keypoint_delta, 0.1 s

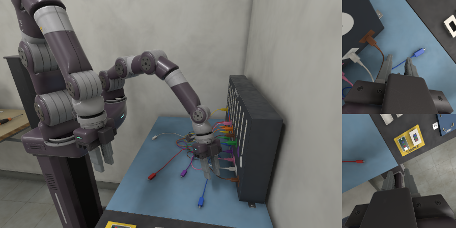R -199 332 430, 4 100 -2, -46 0 -89, 26. L 138 479 547, 18 93 -33, -89 1 -46, 32. Base. Camera 562, -1 40 92, 100 3 0

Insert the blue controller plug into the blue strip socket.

R500500500 L494504489484500503490500488 B500500500
